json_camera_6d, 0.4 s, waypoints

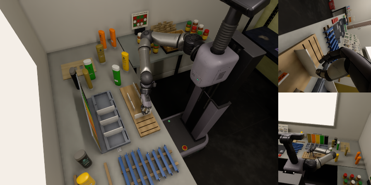R 24 108 1029, -37 67 65, 38 74 -55, 14, tips 12 26 104, 20 53 105, 5 52 105, -9 34 55. Base. Camera 955, 1 -60 -80
{"arm": {"position": [0.024, 0.108, 1.029], "rotation": [0.847, -0.047, 0.529, 0.383, 0.744, -0.547], "gripper": 0.014, "thumb": [0.012, 0.026, 0.104], "index": [0.020, 0.053, 0.105], "middle": [0.005, 0.052, 0.105], "ring": [-0.009, 0.034, 0.055]}, "base": [0.000, 0.000, 0.000]}

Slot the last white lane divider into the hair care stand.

{"arm": {"position": [0.027, 0.109, 1.030], "rotation": [0.851, -0.045, 0.522, 0.378, 0.744, -0.551], "gripper": 0.014, "thumb": [0.012, 0.026, 0.104], "index": [0.020, 0.053, 0.105], "middle": [0.005, 0.052, 0.105], "ring": [-0.009, 0.034, 0.056]}, "base": [0.000, 0.000, 0.000]}
